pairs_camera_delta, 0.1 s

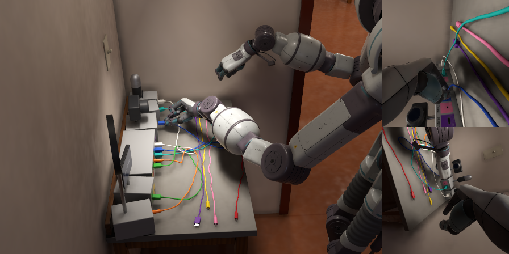R 149 -224 1955, -24 37 90, -89 29 -36, 8, tips 21 38 153, 24 78 155, 8 54 93. L -96 -28 1873, -82 48 31, 12 68 -72, 0, tips 24 -47 153, 25 -68 155, 9 -54 87. Base. Camera 1084, -4 -82 -57

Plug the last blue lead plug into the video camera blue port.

R: position x=-1 y=+0 z=+0 grip=-1 thumb thumb_x=+0 thumb_y=+0 thumb_z=+0 index index_x=+0 index_y=+0 index_z=+0 middle middle_x=+0 middle_y=+0 middle_z=+0 | L: position x=-9 y=+3 z=-2 rotation rx=-0.2 ry=-0.3 rz=+0.1 grip=+1 thumb thumb_x=-3 thumb_y=+0 thumb_z=+0 index index_x=+0 index_y=-1 index_z=+0 middle middle_x=+0 middle_y=+0 middle_z=+2 | base forward=+0 left=+0 turn_left=+0.0
